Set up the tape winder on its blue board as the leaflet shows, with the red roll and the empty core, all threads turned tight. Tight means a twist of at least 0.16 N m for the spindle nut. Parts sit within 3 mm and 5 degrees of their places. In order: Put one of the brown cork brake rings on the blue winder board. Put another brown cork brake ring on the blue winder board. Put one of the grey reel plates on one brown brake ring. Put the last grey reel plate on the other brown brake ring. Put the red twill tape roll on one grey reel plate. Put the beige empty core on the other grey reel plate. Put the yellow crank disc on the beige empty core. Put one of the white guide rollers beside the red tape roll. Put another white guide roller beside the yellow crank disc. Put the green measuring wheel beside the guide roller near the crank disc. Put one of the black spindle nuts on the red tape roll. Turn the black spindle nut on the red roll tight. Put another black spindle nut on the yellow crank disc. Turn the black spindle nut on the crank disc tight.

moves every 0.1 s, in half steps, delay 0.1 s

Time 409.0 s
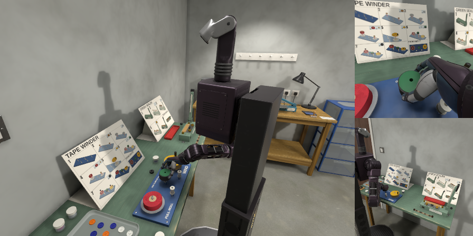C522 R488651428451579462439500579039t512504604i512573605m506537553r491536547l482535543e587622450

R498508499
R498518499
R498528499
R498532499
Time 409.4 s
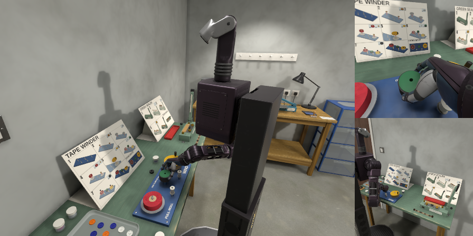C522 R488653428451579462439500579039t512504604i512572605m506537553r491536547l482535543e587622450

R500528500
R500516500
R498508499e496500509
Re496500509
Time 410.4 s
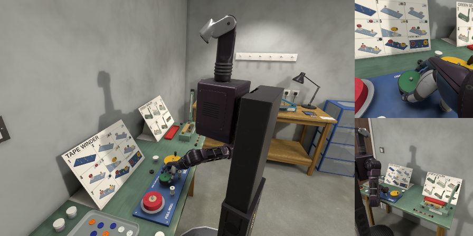C522 R488658428451579462439500579040t512503604i512573605m506537553r491536547l482535543e587622450

Rt500496500i500504500
Rt500491500i500511500m500499502r500500501l500500501
Rt501491500m500500505r500498505l500498504
Rt501496500m500499507r500499503l500499503
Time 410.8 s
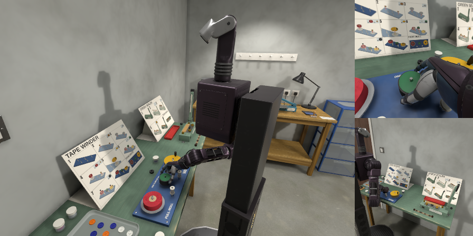C522 R488658428451579462439500579051t511496605i512582606m506537554r491536548l482535543e587622450

Rr500498505l501498504
R498496499501498498500m500500504r500499504l500500502
R498486499503494499500m500500503r500499504
R497474501505488498500r500500502l500500501
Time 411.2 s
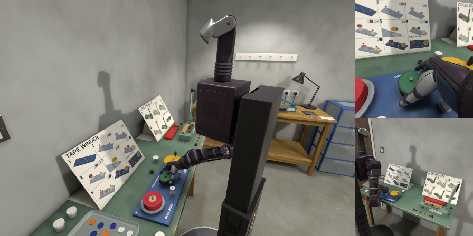C522 R488657428452579462438500579054t512494604i512585605m506536561r492534554l482534548e587622450

R497464503510482498500r500500501l500500501
R492458503512476497500l501499502
R488456508515470496500
R483464512517464497500
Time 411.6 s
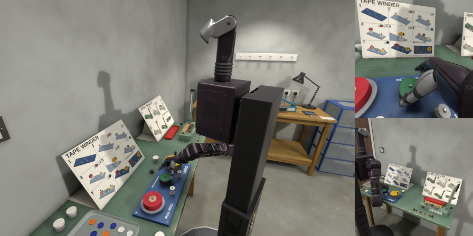C522 R487650428458582462428496570054t512494604i512585605m506536562r492534555l482533549e585622456

R482478516519462498500
R477492520519464498500
R474502523518464495500
R473510525518464495500
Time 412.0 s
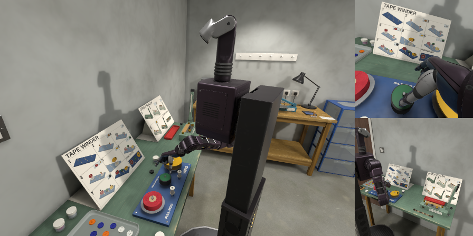C522 R484646432469588464413490549054t512494605i512585605m506536562r492534555l482533550e577621468

R473512525518464495500e450480571
R473514525517464497500e449476567
R473512525519464498500e450472561
R473512525520464496500
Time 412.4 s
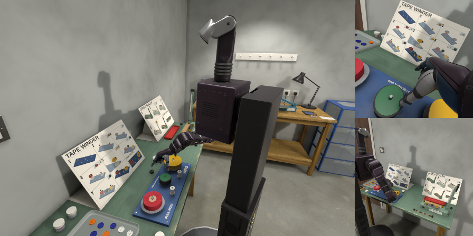C522 R479649437481593469404488525054t512494605i512585605m506536562r492534555l482533550e567618482

R473512525518464495500
R473512525518464495500
R473512525517466497500
R474512523519466498500
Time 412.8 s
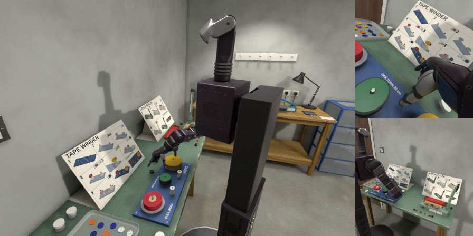C522 R474652443490597478401489499054t512494605i512585605m506536562r492534555l482533550e558611492

R474512523519464498500
R474512523518464495500
R474512523518464495500
R475512521517466497500
